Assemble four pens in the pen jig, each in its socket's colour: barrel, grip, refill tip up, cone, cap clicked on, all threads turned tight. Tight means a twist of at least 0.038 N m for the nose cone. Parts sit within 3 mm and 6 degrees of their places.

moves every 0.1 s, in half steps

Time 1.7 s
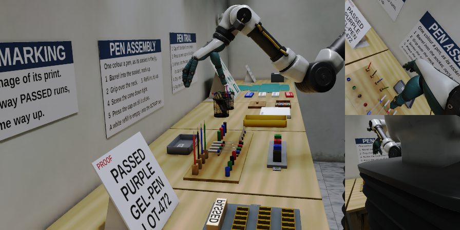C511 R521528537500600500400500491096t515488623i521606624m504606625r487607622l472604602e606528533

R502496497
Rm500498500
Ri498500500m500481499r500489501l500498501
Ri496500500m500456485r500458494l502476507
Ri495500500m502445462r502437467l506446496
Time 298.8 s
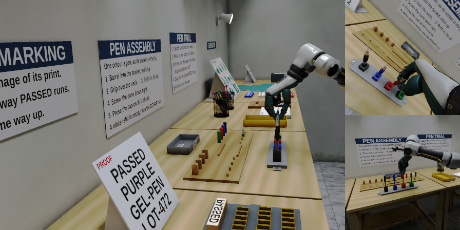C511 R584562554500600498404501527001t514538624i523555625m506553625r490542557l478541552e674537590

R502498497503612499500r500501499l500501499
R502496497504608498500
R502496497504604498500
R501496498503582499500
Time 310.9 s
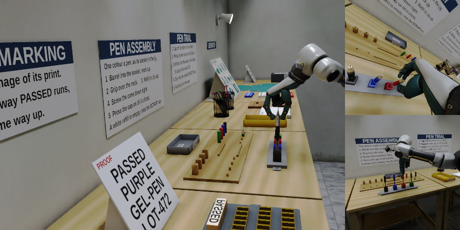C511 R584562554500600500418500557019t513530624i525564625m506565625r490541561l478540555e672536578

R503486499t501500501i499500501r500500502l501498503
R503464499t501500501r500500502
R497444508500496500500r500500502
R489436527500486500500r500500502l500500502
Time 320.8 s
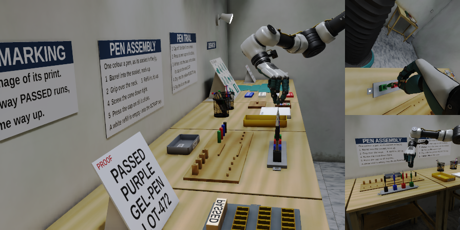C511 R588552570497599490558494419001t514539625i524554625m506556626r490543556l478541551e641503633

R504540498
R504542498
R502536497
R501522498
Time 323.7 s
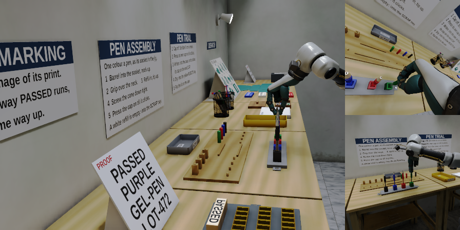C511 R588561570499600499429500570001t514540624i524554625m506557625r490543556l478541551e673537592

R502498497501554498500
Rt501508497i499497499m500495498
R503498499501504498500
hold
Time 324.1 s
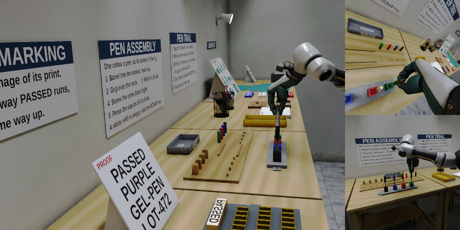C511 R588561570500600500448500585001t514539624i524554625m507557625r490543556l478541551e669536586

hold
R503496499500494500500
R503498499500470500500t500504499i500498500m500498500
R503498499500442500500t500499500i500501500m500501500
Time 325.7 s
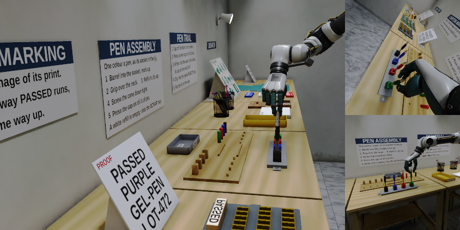C511 R589561570500600501457501410016t515531624i524562625m507562625r490540566l478539559e654501647

R498496499498424499500
R499496497498422499500
R501496498500412500500
R502496497500400500500
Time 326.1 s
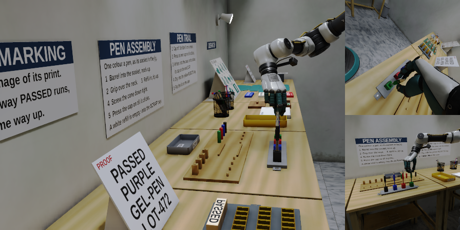C511 R588561570500600501512501401016t515531624i524562625m507562625r490540566l478539559e648505638

R502496497500396500500
R502496497500398500500
R502496497501424498500
R502496497501464498500
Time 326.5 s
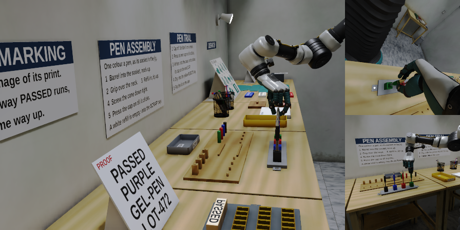C511 R588561569500600499571499430016t515531624i524562625m507562625r490540566l478539559e641514617

hold
hold
hold
hold
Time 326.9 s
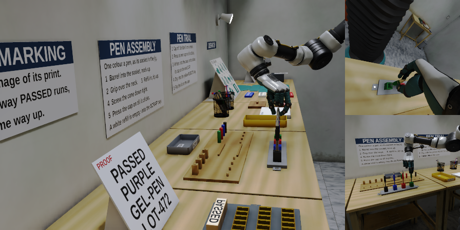C511 R588561570500600499574500433016t515531624i524562625m507562625r490540566l478539559e640514615

R503498499502502501500t500503500i500498500m500497500
R503498499502506501500t500505500i500495500m500495500
R503498499500508500500t500505500i500495500m500495500
R503498499500506500500t500505500i500494500m500494500
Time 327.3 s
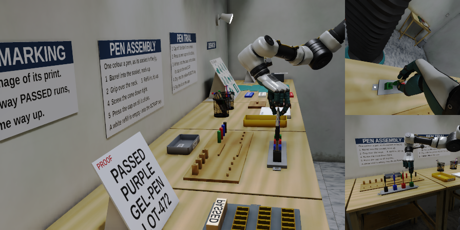C511 R588561570500600500572500430008t515535625i524558626m507558625r490540566l478539559e640514616

R503498499500506500500t500505500i500494500m500494500
R503496499500510500500t500500499i500494500m500497500
R501496498500532500500t500505498i499498499m499498498
R500498500500558500500t501510496i499498498m499497497r500500498l501500499
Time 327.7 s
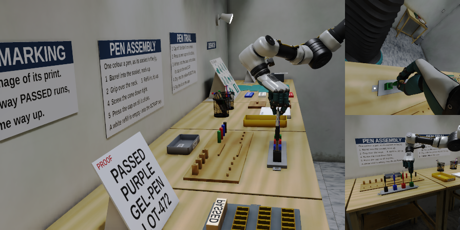C511 R588561569500600500564500423004t515535625i524553626m507555626r490540566l478539559e641513620

R502498501500582500500t502515495i498498497m499495497r500500497l501500497
R503496502499596502500t502513496i499496498
R503496499499596502500t502511497r500500497l501500497
R504496498499586502500t501509497i499494498r500500497l501501498
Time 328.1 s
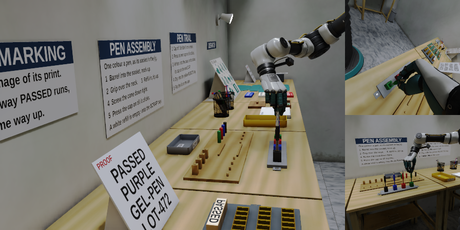C511 R588562570500600501507501400001t515539624i524555625m506556625r490540563l479539556e648504640

R503498495500582500500l501501498
R502498494500578500500t501510496i498495498r500500497l500500498
R501496496499576502500
R502496497499578502500t501510497r500501497l500500498
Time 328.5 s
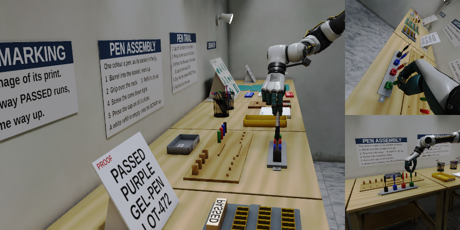C511 R588562570500600501453501412001t515539624i524554625m506555625r490540559l479540554e655501647

R502496497499584502500
R499498497500590500500
R499498497500598500500r500501498l500501499
R499498497502606501500
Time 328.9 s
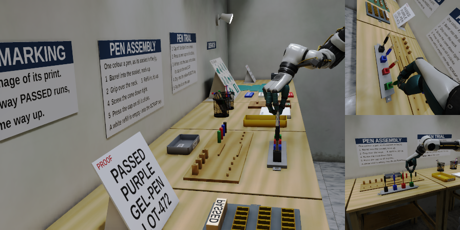C511 R589561570500600499410500456001t515538624i523554625m506555625r490541557l479540552e668519637

R499498497503610499500
R499498497501612498500r499501499l500501499
R499500497501612498500
R502500497503612499500
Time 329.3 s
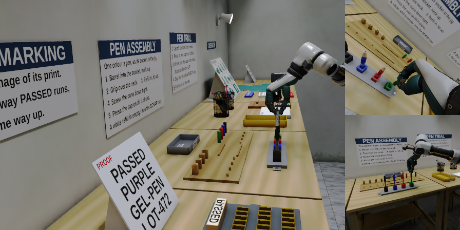C511 R588561570500600499405500532001t515538624i523554625m506555625r490542556l478542551e676536606

R502500497504608498500
R502498497502600497500
R502498497501568498500
R501498498501530498500
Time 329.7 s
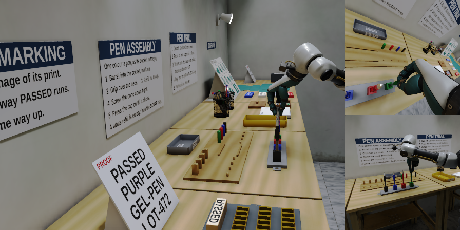C511 R588561570500600500445500583001t515538624i523554625m506555625r490542556l478542551e670536586

hold
R503496499
R504496498500500500500
R502496497500490500500t501506498i500497499m500497499
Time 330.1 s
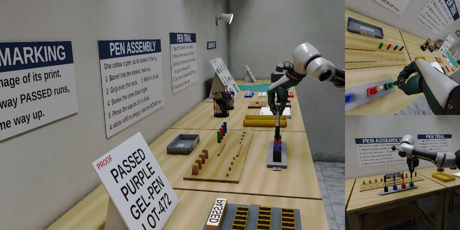C511 R589561570500600500448500585001t515538624i523554625m506555625r490542556l478542551e669536585

R501496498500462500500t500501500i500499500m500499500
R502498501500432500500t500498500i500502500m500502500
R503498502500410500500t500496500i500504500m500504500
R503496499499396502500t500496500i500505500m500505500
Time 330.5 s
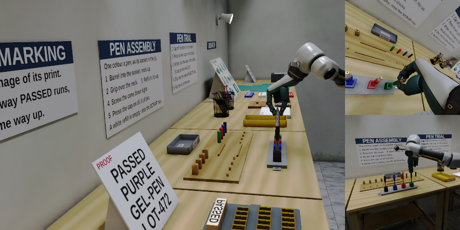C511 R588562570501600500418501557006t515536624i524557625m506557625r490542556l478542551e674537596

R501496498499388502500m500504500
R501496498499386502500t500498500i500503500r500500503l500499503
R502496497500386500500m500501500r500499503
R502496497498390499500t500499500r500498507l501498506
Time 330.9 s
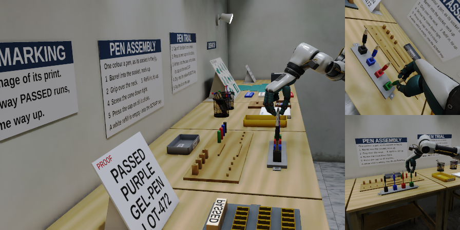C511 R588561570500600501402500480013t515533624i524561625m506561625r490542558l478541553e672528626

R502496497498396499500i500501500r500500504l500499503
R502496497498400499500r500499503l500500503
R502496497498412499500t500499500r500500502l500500502
R499496497498420499500r500500502
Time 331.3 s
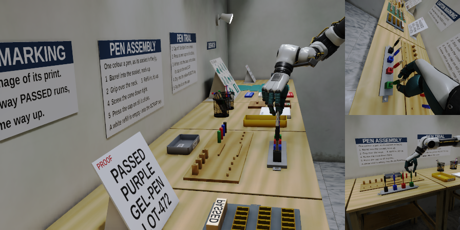C511 R589561570500600501438501422014t515532624i524562625m506561625r490541563l478540557e659505646

R498498499498424499500r500500502
R498496499498424499500r500500502l501500501
R498496499498424499500
R499496497500420500500
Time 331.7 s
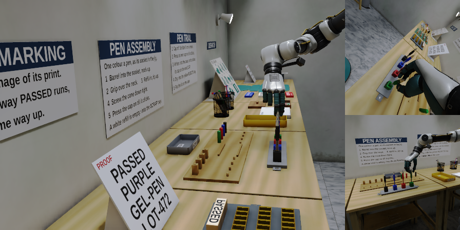C511 R588562570500600501487501401015t515532624i524562625m506561625r490541565l479540559e650501644

R501496496500408500500r500499501l500499501
R502496497500398500500
R502496497498396499500
R502496497501402498500
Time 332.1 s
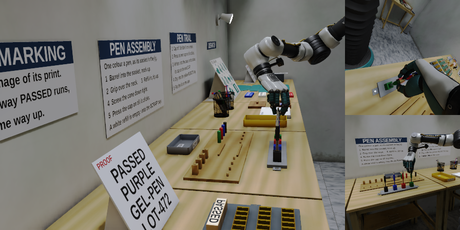C511 R588561570499600499552500415015t515532624i524562625m506561625r490540566l478539560e643511626

R502496497501436498500
hold
hold
R503498502502500501500
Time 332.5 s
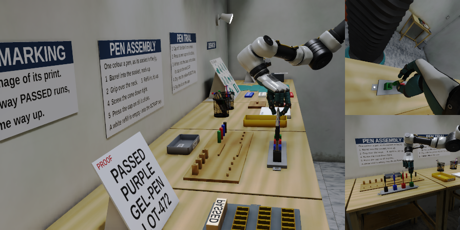C511 R588561569500600499574499433015t515532624i524562625m506561625r490540566l478539560e640514615

hold
hold
R501496498
Rt500505500i500495500m501495500
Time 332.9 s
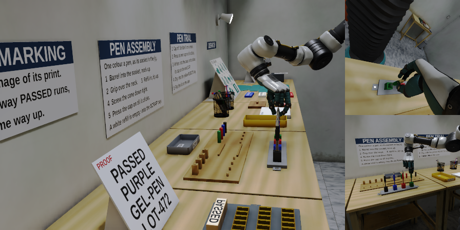C511 R588561570500600500574500433015t515532624i524562625m506561625r490540566l478539560e640514615

R503496499500502500500
R503498499500506500500t500505500i500495500m500495500
R502498501500508500500t500504500i500495500m500494500
R503498499500508500500t500499500i500495500m500494500
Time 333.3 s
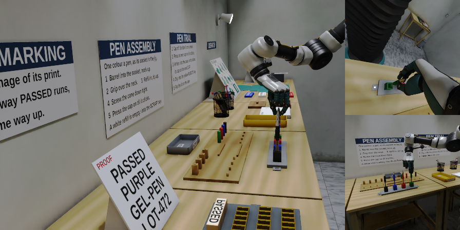C511 R588561570500600500572500430005t515536625i524557626m506556626r490540566l478539560e640514616

R503498499500506500500t500501499i499499499m500499499
R503498499500510500500t500507498i499499499m499499498r500500499l501500499
R501498498502532501500t501513496i499499499m499498498r500500497l501501497
R500498500502558501500t501514496i499496499m500495498
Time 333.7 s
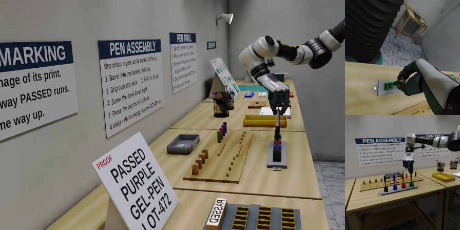C511 R588562570500600500563500422003t515537624i524556625m506555625r490540565l479539559e642513620

R502498501500582500500t501511496i499495498r500500497l501500497
R503498502499596502500t501509497i499494498m500494497r500500497l501500498
R504498501499594502500l501500498
R504496498499586502500t501510497r500500497l500500498
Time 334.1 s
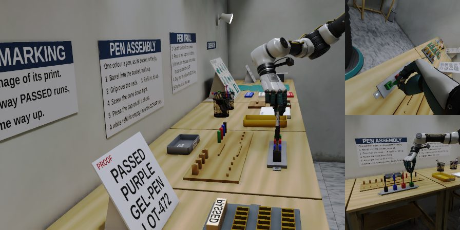C511 R588562570500600501514501401002t515538624i524555625m507555625r490540562l479539556e648504640

R502498497499580502500
R501498496499578502500r500501497l500500498
R501496496499576502500
R502496497500578500500
